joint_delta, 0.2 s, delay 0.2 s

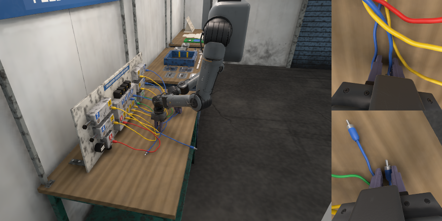R joints -6 18 -38 87 8 -90 142, 279 -223 16, -14 -35 -93, -93 37 0, 23. L joints 5 -2 -39 69 13 -77 109, 373 37 14, 1 9 -100, 99 -12 0, 23. Torso joints 689. Base. Camera 32 1247 871, 20 -85 -49, -97 -22 -2

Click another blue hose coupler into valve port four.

R502498496496501501501477 L500500500501500500500500 B500500500
